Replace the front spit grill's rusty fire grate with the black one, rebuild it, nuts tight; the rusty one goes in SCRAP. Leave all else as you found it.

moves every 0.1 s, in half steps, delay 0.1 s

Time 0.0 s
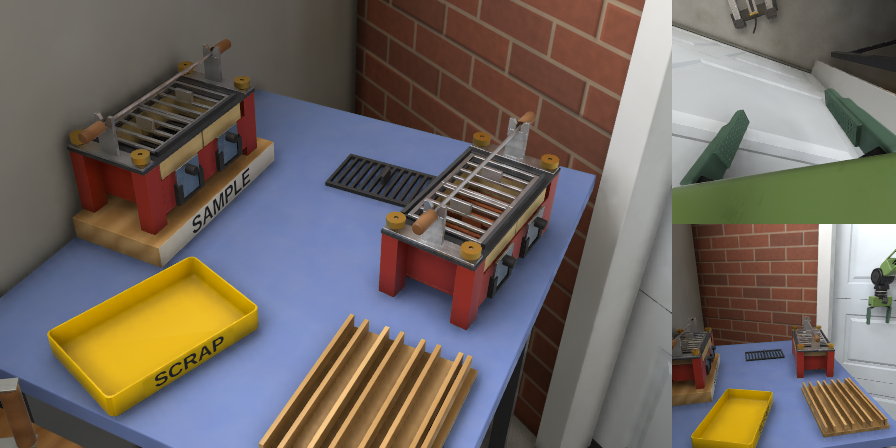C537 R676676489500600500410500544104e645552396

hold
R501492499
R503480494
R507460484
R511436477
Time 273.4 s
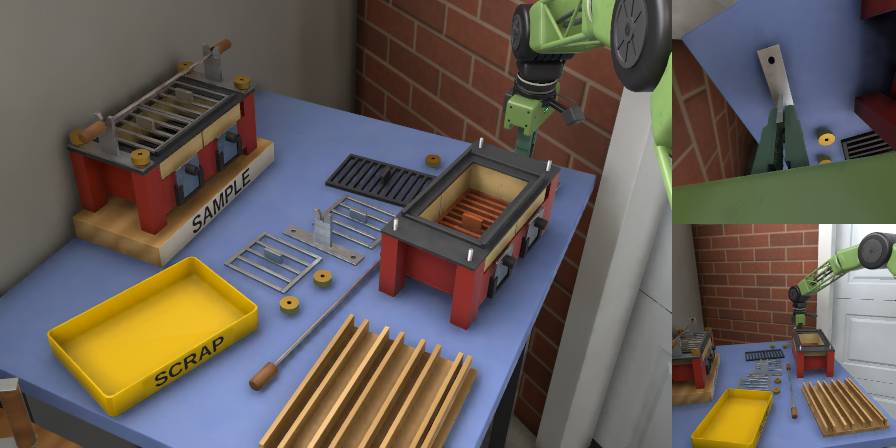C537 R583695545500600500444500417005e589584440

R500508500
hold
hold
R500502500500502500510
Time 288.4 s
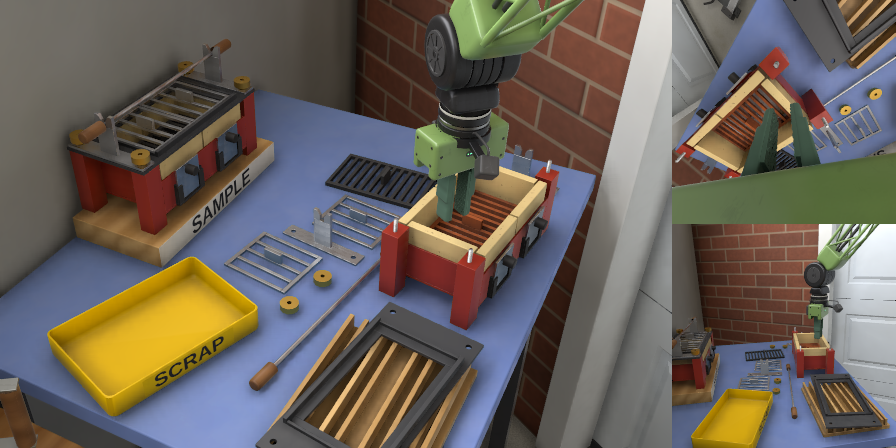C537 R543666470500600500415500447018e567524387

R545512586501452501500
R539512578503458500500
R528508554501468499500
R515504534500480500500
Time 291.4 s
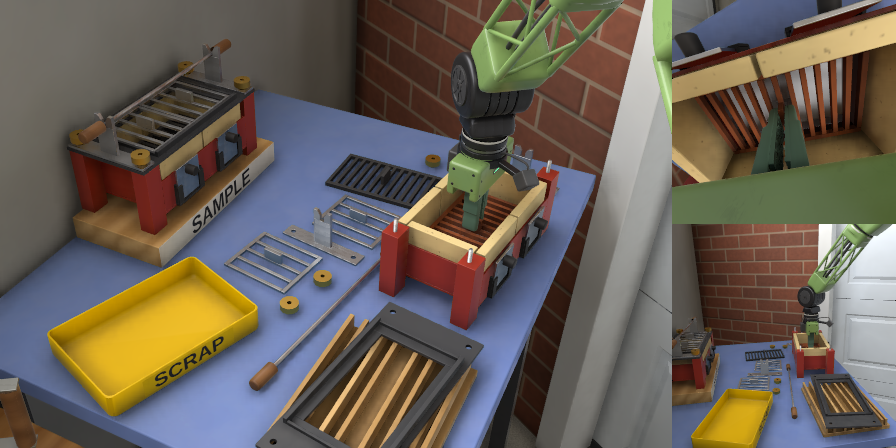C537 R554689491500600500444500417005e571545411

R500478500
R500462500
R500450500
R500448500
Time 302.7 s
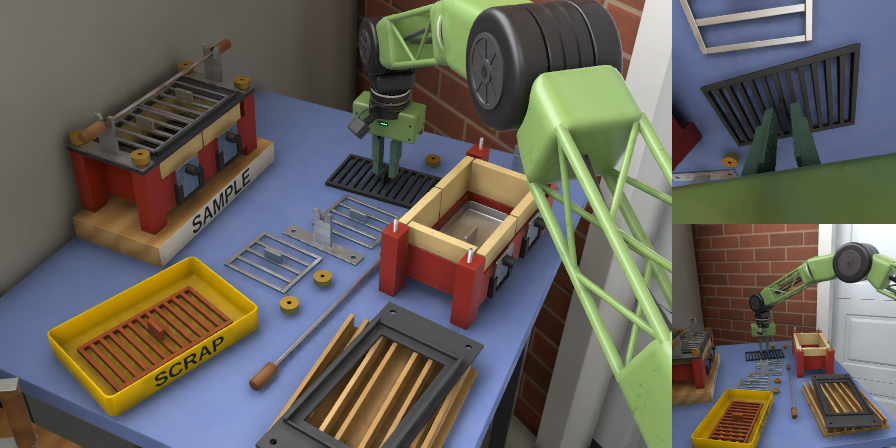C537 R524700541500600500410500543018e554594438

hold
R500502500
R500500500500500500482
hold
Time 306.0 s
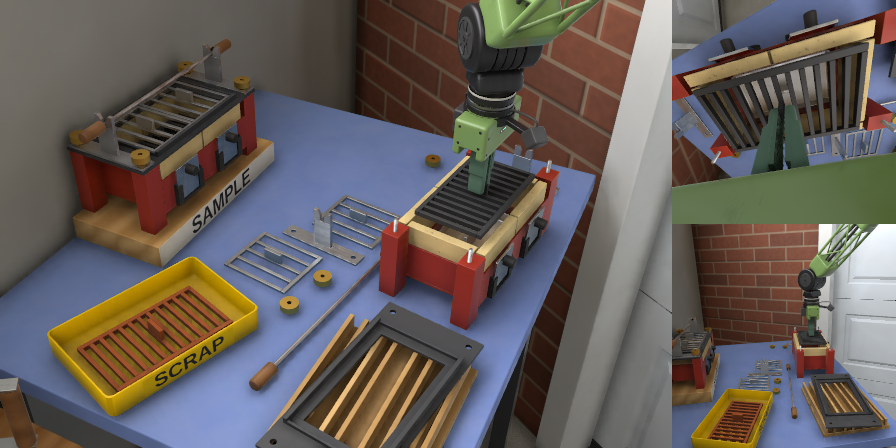C537 R554672491500600500444500417005e573537403

hold
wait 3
R499504499
R499510499500498500500
R499514499
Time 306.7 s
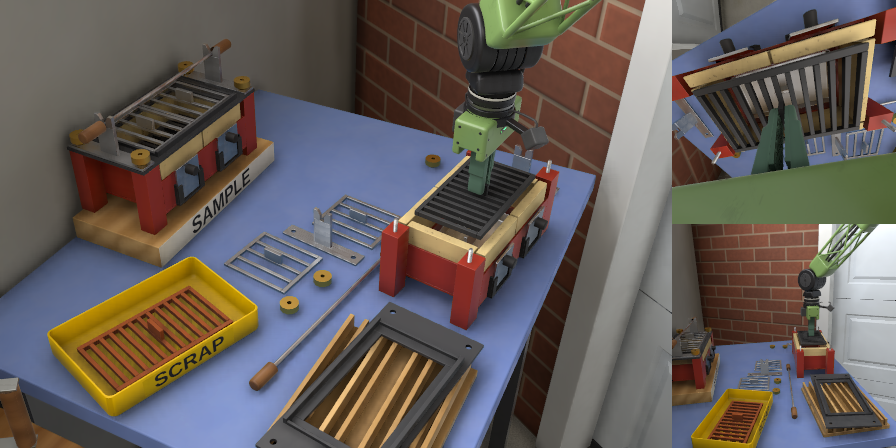C537 R554673491500600500443500418005e572537403

R499518499
R500528500
R500536500
R500540500
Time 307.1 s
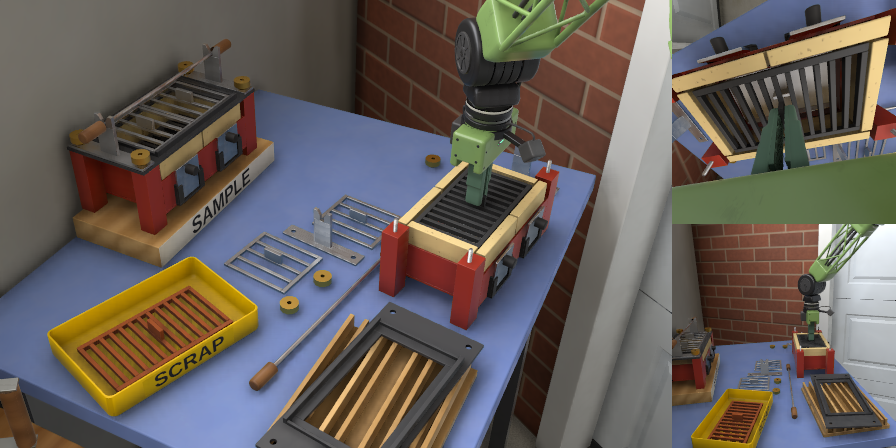C537 R554677491500600500444500417005e572540405

R500542500
R500532500
R500518497
R500506497
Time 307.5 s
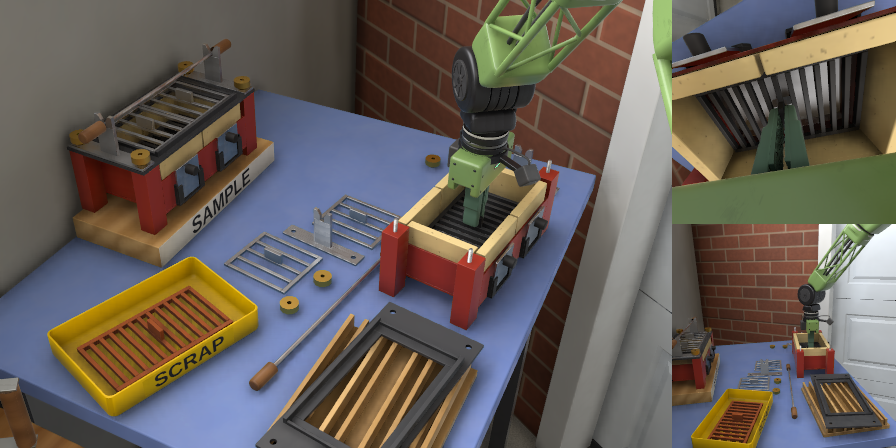C537 R554687491500600500444500417005e571544410

R500500500
hold
hold
R500504500499500499510
R500504500499500499509
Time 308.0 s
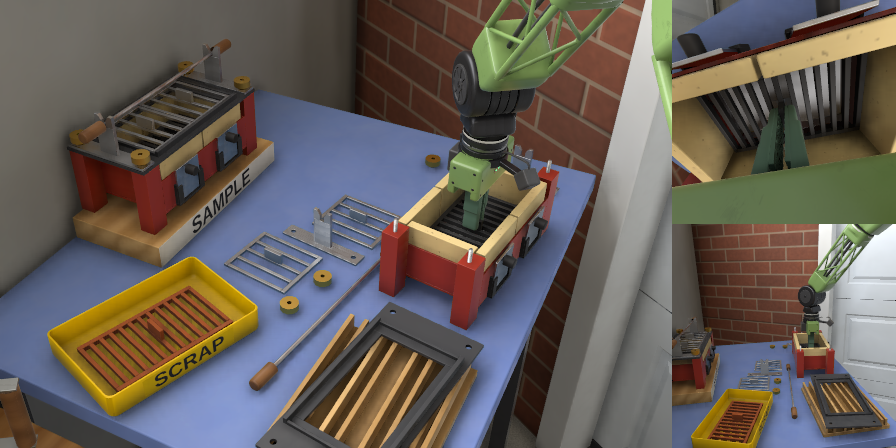C537 R554688491500600500444500417006e571544410

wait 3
R500500500
hold
hold
R500486500
R500468500500502500505
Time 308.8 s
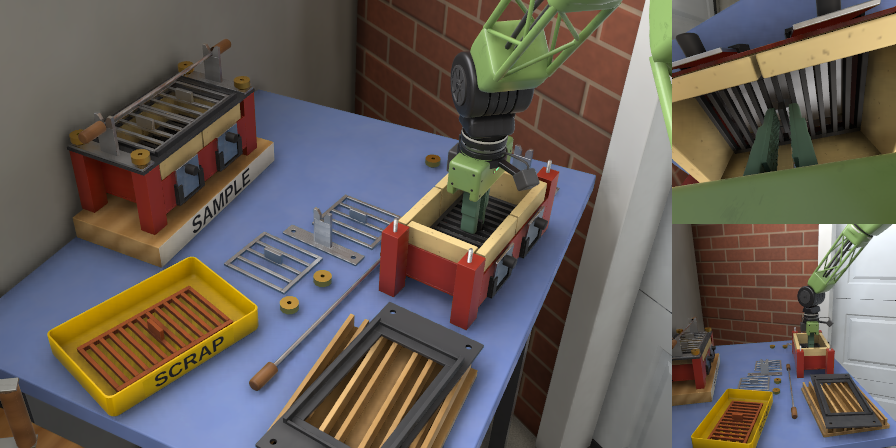C537 R554689491500600500444500417015e571545410

R498446496500510500500
R494430486500522500513
R479428461500538500500
R466438434500550500514
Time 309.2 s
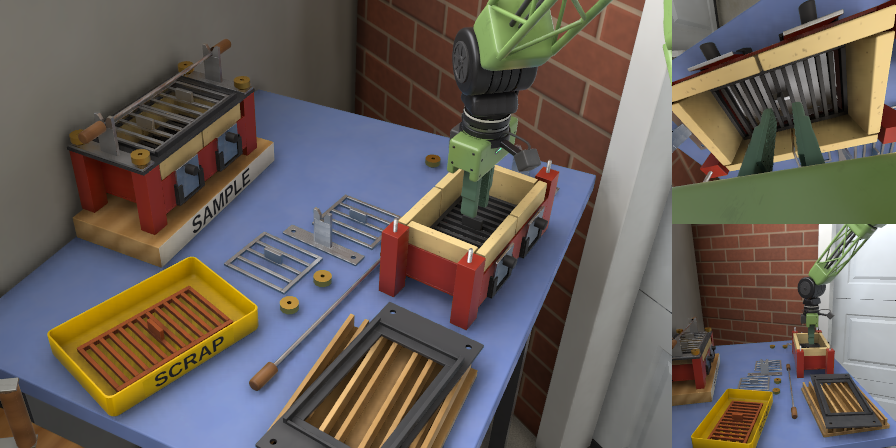C537 R553678490500600500437500422027e571539405

R457456415500554500500
R454468407500554500514
R452480405500554500500
R452484405500554500513
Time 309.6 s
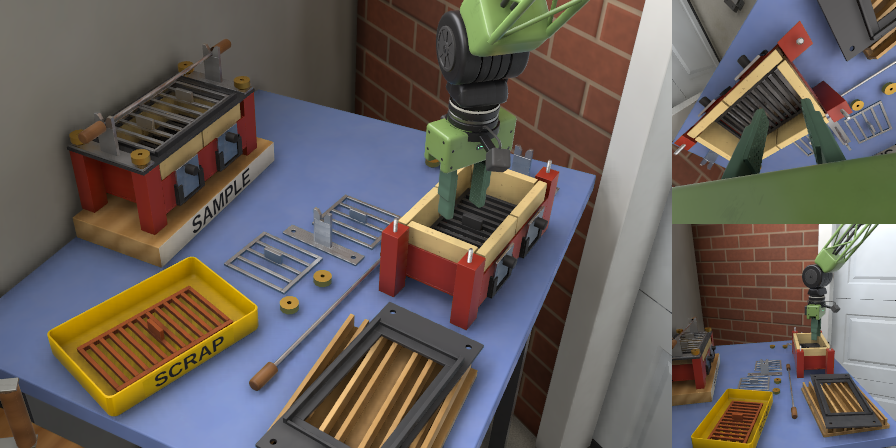C537 R544668472500600500412500453048e568527390

R451490404499552501500
R451498404499552501505
R451504404497554500500
R451510404497554500500
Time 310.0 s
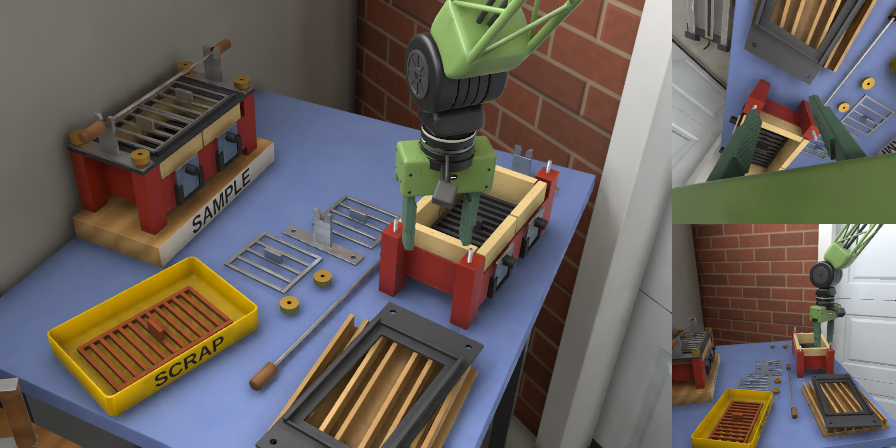C537 R533665451500600501400500491064e562518376

R449514405500554500500
R452514405500554500500
R454514409499550501500
R460514420499544501500
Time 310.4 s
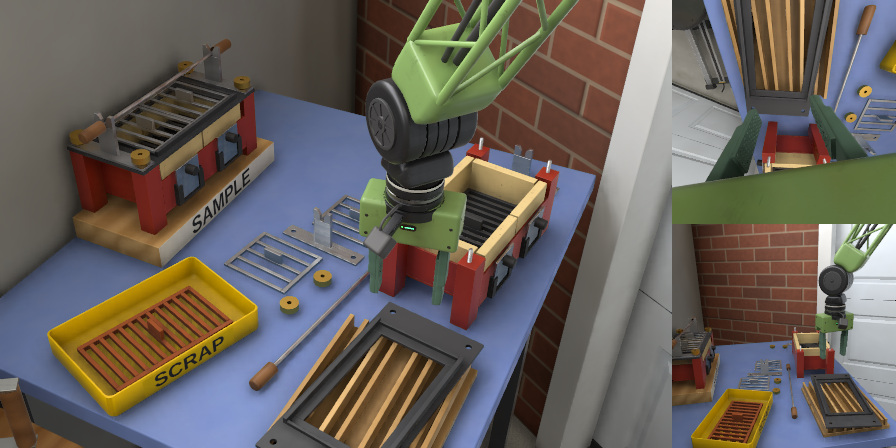C537 R522668430500600500405500532064e555514366

R470510441499532499500
R482504464499520499500
R492502485499510501500
hold
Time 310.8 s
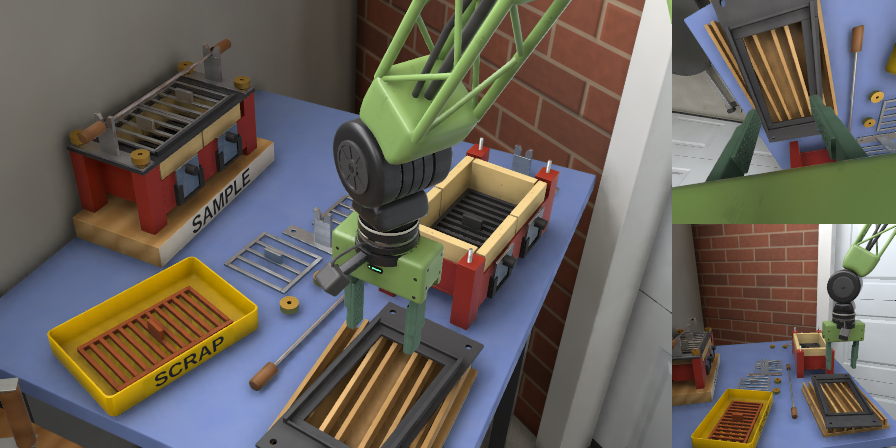C537 R516670416501600500417501555064e551512360

R500500500
hold
hold
hold
R500514500
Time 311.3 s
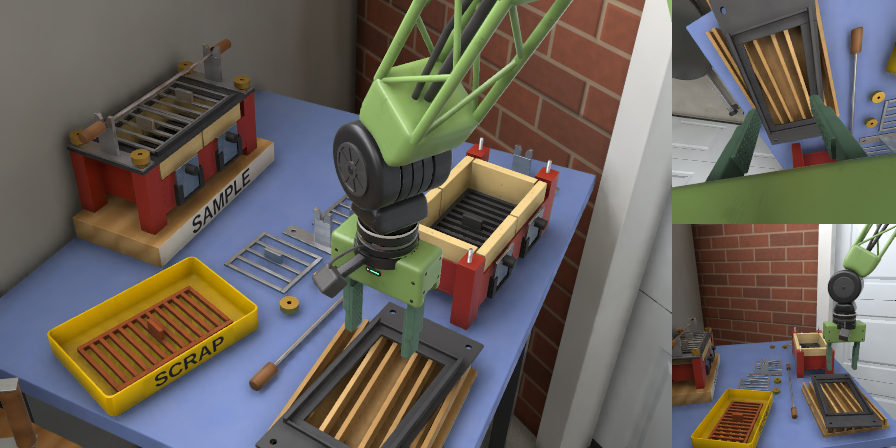C537 R515670416500600500417500556064e551512360

R499530499
R497554500
R499572499501500499500
R500578500
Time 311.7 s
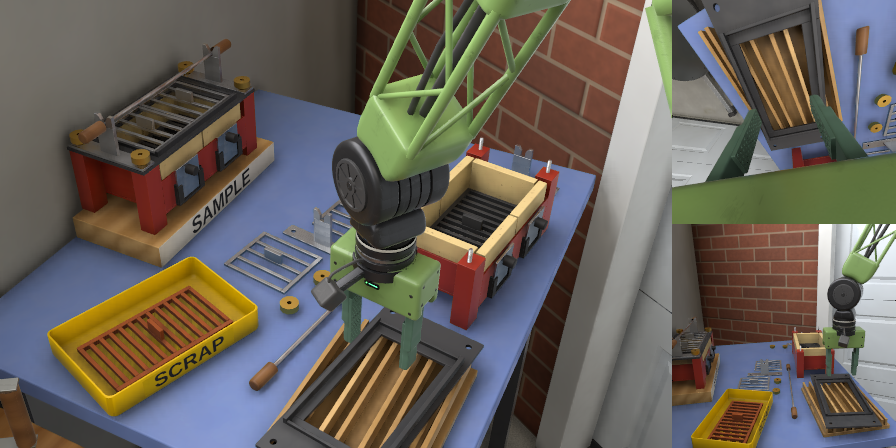C537 R515675416500600500417500556064e548516364

R500568500
R501550501
R500530500
R501512499
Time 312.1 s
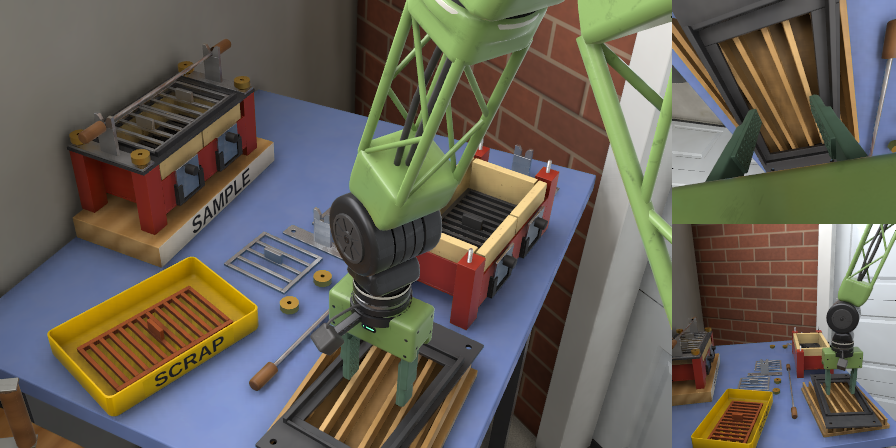C537 R515692416501600500417500556064e541524374

R500504500500500500540
R500498500
hold
hold
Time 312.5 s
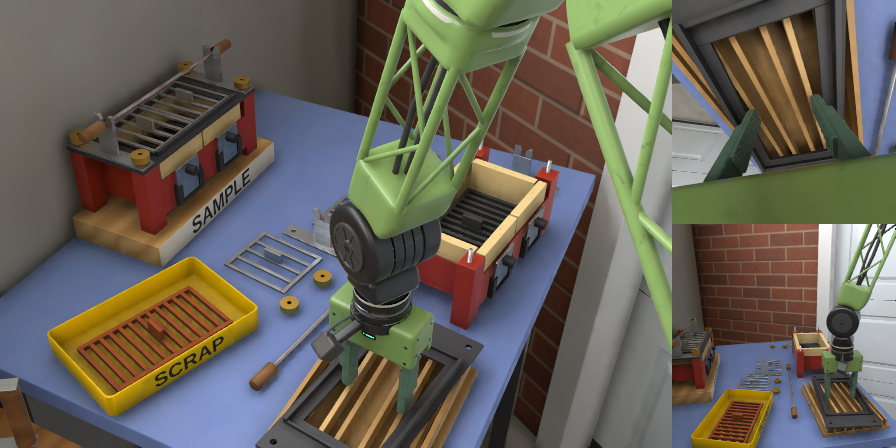C537 R515694416501600500417500556067e540525375

hold
hold
hold
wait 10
R500486500
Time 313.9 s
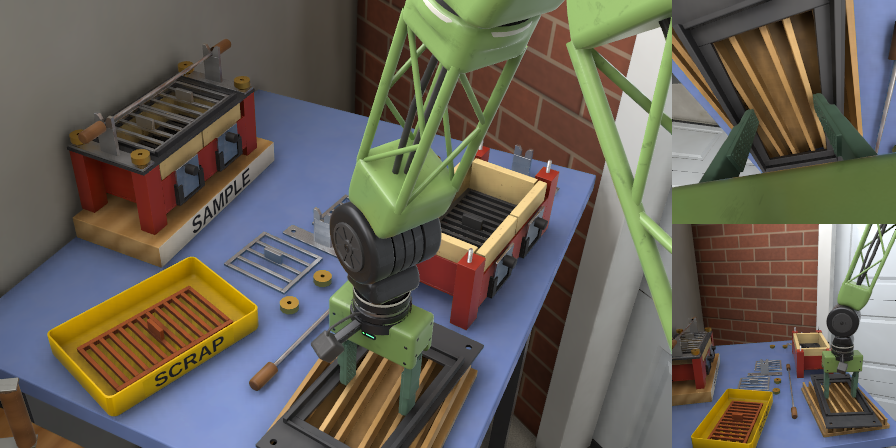C537 R515693416501600500417500556073e540525375

R501470501
R503444506
R507426513
R510410521
